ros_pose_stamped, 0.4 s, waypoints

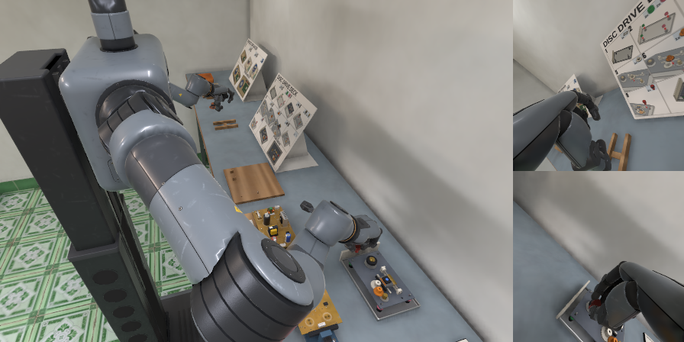R 523 -246 112, 17 5 -98, 97 18 18, 8, tips 17 34 123, 25 59 124, 6 58 124, -14 43 56. L 359 620 150, 20 28 -94, -73 -59 -33, 20, tips 17 -21 108, 26 -71 109, 6 -44 74, -13 -40 66. Base. Camera 132 -642 714, 23 77 -60, 96 -29 0
right_pose: {position: {x: 0.5229, y: -0.2460, z: 0.1118}, orientation: {x: 0.637, y: 0.766, z: 0.074, w: 0.051}}
right_gripper: {position: 0.0079}
right_thumb: {thumb_x: 0.0171, thumb_y: 0.0340, thumb_z: 0.1227}
right_index: {index_x: 0.0246, index_y: 0.0587, index_z: 0.1240}
right_middle: {middle_x: 0.0056, middle_y: 0.0580, middle_z: 0.1239}
right_ring: {ring_x: -0.0136, ring_y: 0.0428, ring_z: 0.0561}
left_pose: {position: {x: 0.3593, y: 0.6196, z: 0.1503}, orientation: {x: -0.892, y: 0.418, z: -0.030, w: 0.171}}
left_gripper: {position: 0.0197}
left_thumb: {thumb_x: 0.0174, thumb_y: -0.0215, thumb_z: 0.1076}
left_index: {index_x: 0.0262, index_y: -0.0715, index_z: 0.1086}
left_middle: {middle_x: 0.0056, middle_y: -0.0438, middle_z: 0.0744}
left_ring: {ring_x: -0.0131, ring_y: -0.0404, ring_z: 0.0663}
base: {forward: 0.0000, left: 0.0000, turn_left: 0.000}

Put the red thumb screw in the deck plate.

right_pose: {position: {x: 0.5815, y: -0.3469, z: 0.1048}, orientation: {x: 0.672, y: 0.740, z: 0.022, w: 0.012}}
right_gripper: {position: 0.0000}
right_thumb: {thumb_x: 0.0182, thumb_y: 0.0488, thumb_z: 0.1178}
right_index: {index_x: 0.0236, index_y: 0.0512, index_z: 0.1212}
right_middle: {middle_x: 0.0056, middle_y: 0.0503, middle_z: 0.1202}
right_ring: {ring_x: -0.0135, ring_y: 0.0429, ring_z: 0.0560}
left_pose: {position: {x: 0.3593, y: 0.6195, z: 0.1504}, orientation: {x: -0.892, y: 0.418, z: -0.030, w: 0.171}}
left_gripper: {position: 0.0202}
left_thumb: {thumb_x: 0.0175, thumb_y: -0.0215, thumb_z: 0.1076}
left_middle: {middle_x: 0.0056, middle_y: -0.0438, middle_z: 0.0745}
left_ring: {ring_x: -0.0134, ring_y: -0.0408, ring_z: 0.0661}
